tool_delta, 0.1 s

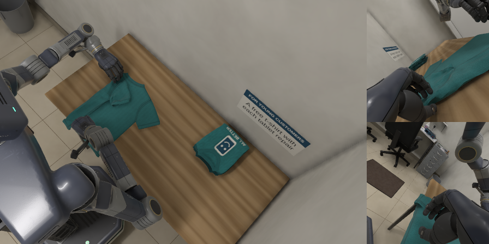R -293 1300 478, -10 99 10, -71 -14 69, 23, tips 15 28 124, 21 66 125, 4 66 125, -13 66 121, -27 68 109. L -193 1339 765, 35 86 -37, -59 51 63, 20, tips 15 -29 124, 21 -64 125, 4 -64 125, -13 -64 121, -28 -64 110. Base. Camera 2163, 9 92 39, 100 -10 0

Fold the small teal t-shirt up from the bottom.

R500500500500500500501t500500500i500500500m500500500r500500500l500500500 L500501497497500500507t500504500i500497500m500496500r500496500l500494500
